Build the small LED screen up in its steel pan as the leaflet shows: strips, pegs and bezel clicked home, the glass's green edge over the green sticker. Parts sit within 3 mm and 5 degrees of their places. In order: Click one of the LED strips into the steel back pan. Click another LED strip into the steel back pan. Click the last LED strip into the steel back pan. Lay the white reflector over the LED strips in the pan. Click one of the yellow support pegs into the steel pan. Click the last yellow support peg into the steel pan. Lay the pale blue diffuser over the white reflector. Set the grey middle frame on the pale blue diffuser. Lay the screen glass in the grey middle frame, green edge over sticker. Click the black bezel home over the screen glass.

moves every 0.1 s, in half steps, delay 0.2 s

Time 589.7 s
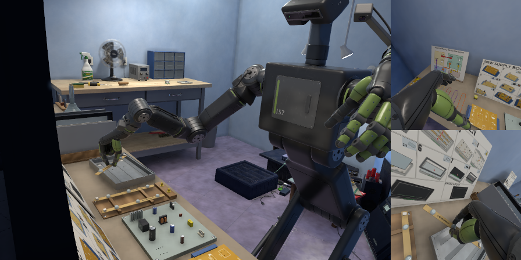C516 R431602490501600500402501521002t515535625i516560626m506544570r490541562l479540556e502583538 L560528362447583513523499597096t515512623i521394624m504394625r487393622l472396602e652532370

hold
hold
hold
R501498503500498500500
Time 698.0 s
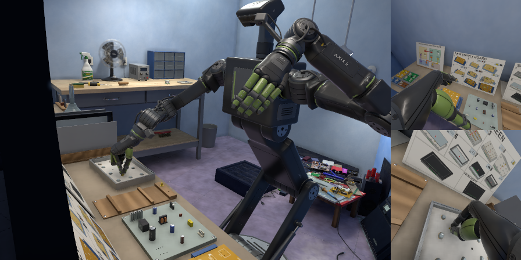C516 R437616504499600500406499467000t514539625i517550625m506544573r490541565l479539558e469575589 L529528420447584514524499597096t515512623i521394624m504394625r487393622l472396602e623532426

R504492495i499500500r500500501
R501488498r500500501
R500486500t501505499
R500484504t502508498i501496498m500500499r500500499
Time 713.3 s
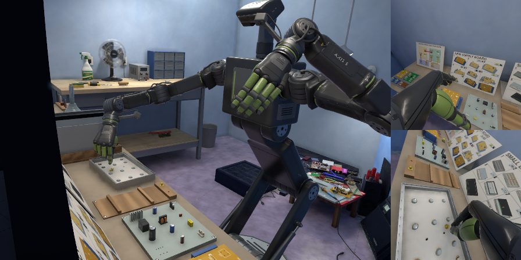C516 R422612516500600500499500400000t515540625i517551625m506544569r490541561l479540556e461559604 L529528420447584514524499597096t515512623i521394624m504394625r487393622l472396602e623532426

R498498495500464500500t501504498i501498499
R500498496500464500500t500504499i500501500m500500502r500499501l501500501
R500500496500462500500t500505499i500501500m500500503r500499502l501500502
R500500496500462500500
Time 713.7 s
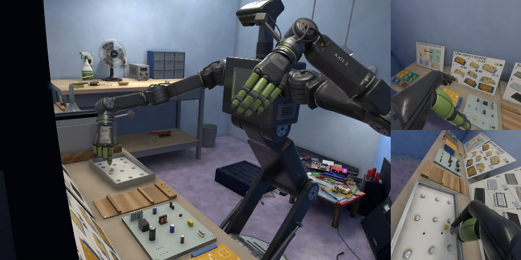C516 R422612514500600500525500403000t515538625i518549625m506544568r490541561l478540555e460559596 L529528420447584514524499597096t515512623i521394624m504394625r487393622l472396602e623532426

R498500495499464502500t500504499i500501500r500500502l500500502
R500500496500464500500i500502501m500500501
R502502496500470500500t500503499m500500502
R501508498502484501500t500504499i500501500r500500501l500499501
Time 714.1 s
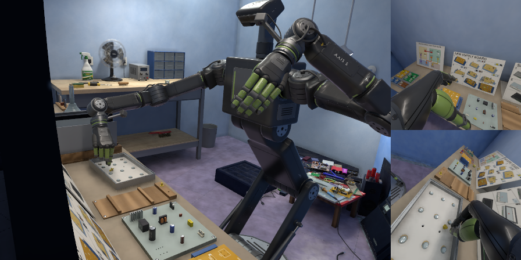C516 R421612513500600500551500414000t515538625i517549625m506544571r490540564l479540557e459557585 L529528420447584514524499597096t515512623i521394624m504394625r487393622l472396602e623532426

R501510503t500506498i500497499m500500499r500500499l500500499
R501506503m500500497r500500498
Rt500504499i500499500m500500498
R501498503
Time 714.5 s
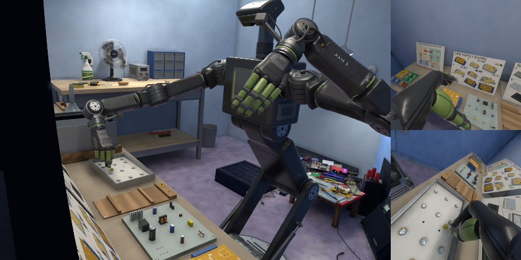C516 R422614512500600501560501420000t514539625i517550625m506544572r490541564l478539558e459556577 L529528420447584514524499597096t515512623i521394624m504394625r487393622l472396602e623532426

Rt501505498i501497499
Rm500500499r500501499l501500499
R501502503498496499500m500500498
R503506503498488499500r500500499l500500499
R503508503498486499500i500497499r500500499l500500499
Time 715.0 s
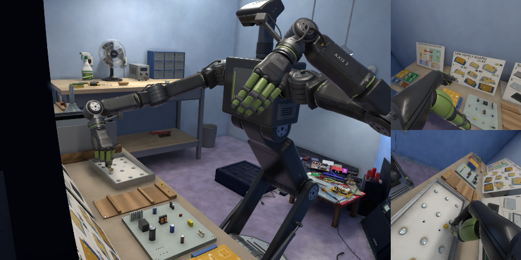C516 R421614512500600501560501420000t515540624i518551626m506544570r490541562l478540557e460556577 L529528420447584514524499597096t515512623i521394624m504394625r487393622l472396602e623532426

R505508504
R506504507
R509500510
R510496513
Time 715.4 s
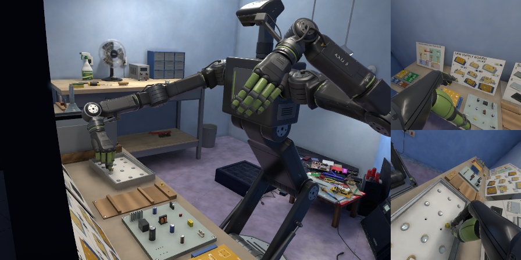C516 R422616513500600500566499424000t515540624i517551626m506544569r490541561l479540555e460556574 L529528420447584514524499597096t515512623i521394624m504394625r487393622l472396602e623532426

R510496513
R509496510
R510498508
R509498510
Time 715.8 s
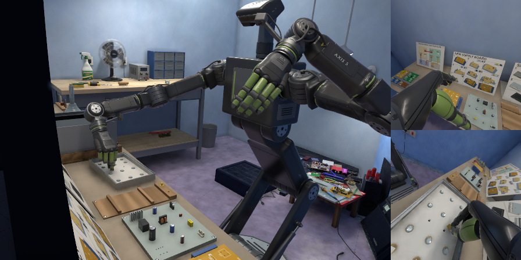C516 R424616515500600500565500424000t515540624i517552626m506544569r490541561l479540555e460557579 L529528420447584514524499597096t515512623i521394624m504394625r487393622l472396602e623532426

R508496512t501506498i501495498m500500499r500500499l500501499
R509496510
R509496510m500500498r500501498
R509496510t501506499i500494498
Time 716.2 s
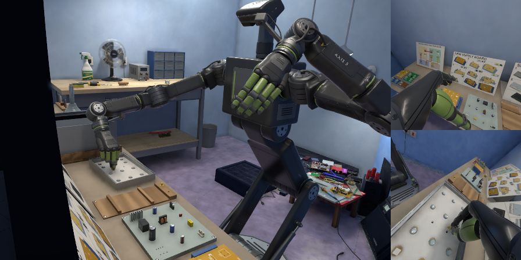C516 R425616516500600500565500424000t515540624i518551626m506544568r490541561l478540555e460558583 L529528420447584514524499597096t515512623i521394624m504394625r487393622l472396602e623532426

R509496510l501500499e498498516
R509496510t501507499e498496516
R508494507
R506492507i501493498
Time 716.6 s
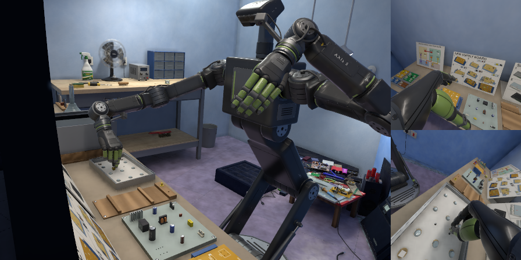C516 R427616518500600500565500424000t515541624i517551626m506544566r490542559l478541554e460559586 L529528420447584514524499597096t515512623i521394624m504394625r487393622l472396602e623532426

R504488506t501505498i501495498
R501486503t501504498m500500501r500500501l500500501
R499484497t501504499i501496499
R499486497t501502499i500501500m500500503r500499503l500499503
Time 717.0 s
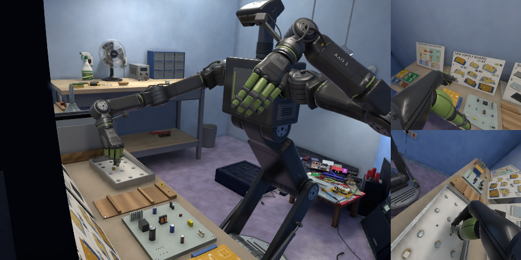C516 R428614519500600500565500424000t514541625i517552626m506544566r490542559l479541553e459558589 L529528420447584514524499597096t515512623i521394624m504394625r487393622l472396602e623532426

Rm500500504r500499504l500499503
Rt501504499i500499500m500500504l500499503
Ri499500500m500500503r500499502
Ri500499499
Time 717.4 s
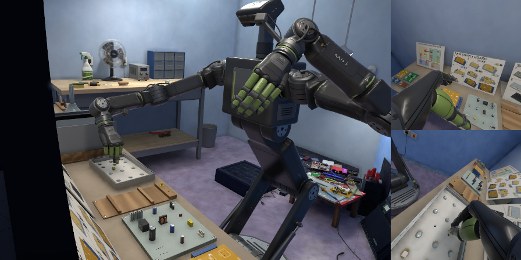C516 R428612519500600500565500424000t514539625i518550625m506544569r491541562l479540556e459557589 L529528420447584514524499597096t515512623i521394624m504394625r487393622l472396602e623532426

Rt500506498i500496498m500500499r499500499l501500499
R496496498500496500500t501504498i501497499m500500499
R491494494500492500500t501497499i500504500m500500501r500500501l500500501
R488494493499488502500t501490500i499510500m500500503r500500502
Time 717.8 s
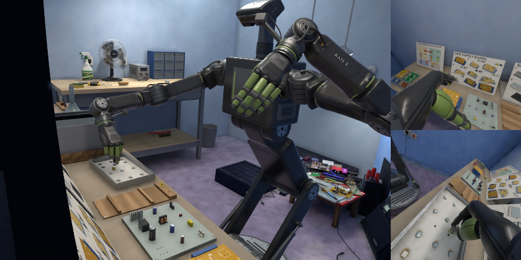C516 R428612519500600500565500424000t515540625i517552626m506544572r491540564l478539558e459557589 L529528420447584514524499597096t515512623i521394624m504394625r487393622l472396602e623532426

R488494493499486502500t500488500i498512500
R491494494500488500500r500500502l500500501
Rt500496500
R501496503
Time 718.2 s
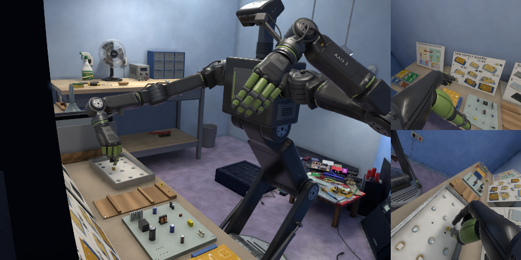C516 R425611517500600499571500430004t515533624i516560625m506544574r490540565l478539558e459555582 L529528420447584514524499597096t515512623i521394624m504394625r487393622l472396602e623532426

Rl501500501
Rt500501500
hold
hold
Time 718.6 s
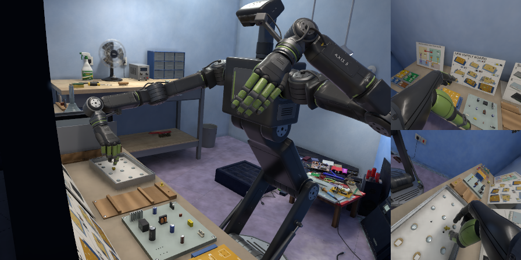C516 R425611516500600499573500432010t515529624i515564626m507544574r490540566l478539559e459555580 L529528420447584514524499597096t515512623i521394624m504394625r487393622l472396602e623532426

R502506501498498504500
R502512501495496507500
R501512503
R501510503496498505500
R502510501
